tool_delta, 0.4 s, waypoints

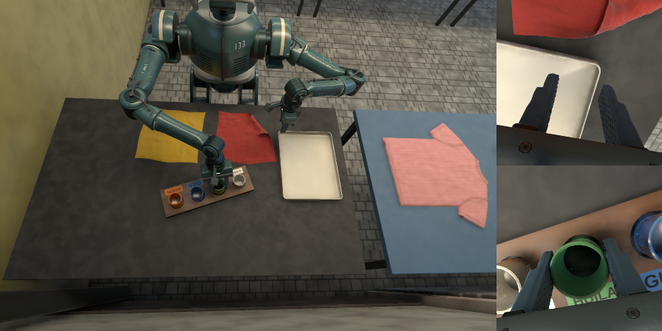R -37 938 327, 8 94 -33, -97 -1 -25, 48. L 213 864 578, 0 100 0, -1 0 100, 41. Base. Camera 1796, 7 91 41, 100 -8 0

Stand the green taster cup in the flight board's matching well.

R495500513500500500497 L501501499500501500500 B500500500
